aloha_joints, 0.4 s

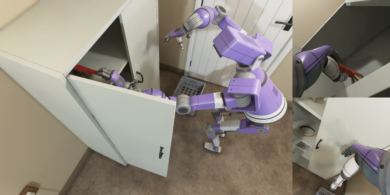R joints 144 23 -78 94 -102 97 -111, 541 -17 1154, 0 0 -100, 100 0 0, 96, tips 15 -12 123, 21 105 124, 4 106 125, -13 106 122. L joints 97 21 1 46 -36 13 50, 822 395 1203, 99 10 -9, -9 -1 -100, 41, tips 15 -19 124, 21 -75 125, 4 -75 125, -12 -75 122. Torso joints 361. Camera 255 871 1992, 28 -46 -84, -90 -43 -7
[1.689, 0.371, 0.017, 0.810, -0.637, 0.224, 0.867, 0.43, 0.015, -0.019, 0.124, 0.021, -0.075, 0.125, 0.004, -0.075, 0.125, -0.012, -0.075, 0.122, 2.521, 0.403, -1.360, 1.638, -1.787, 1.696, -1.943, 1.00, 0.015, -0.012, 0.123, 0.021, 0.105, 0.124, 0.004, 0.106, 0.125, -0.013, 0.106, 0.122, 0.361]

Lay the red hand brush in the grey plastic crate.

[1.690, 0.374, 0.017, 0.808, -0.635, 0.225, 0.868, 0.27, 0.015, -0.026, 0.124, 0.021, -0.066, 0.125, 0.004, -0.067, 0.125, -0.012, -0.067, 0.122, 2.521, 0.403, -1.361, 1.638, -1.787, 1.696, -1.943, 0.85, 0.015, 0.000, 0.124, 0.021, 0.094, 0.126, 0.004, 0.094, 0.125, -0.012, 0.094, 0.122, 0.361]
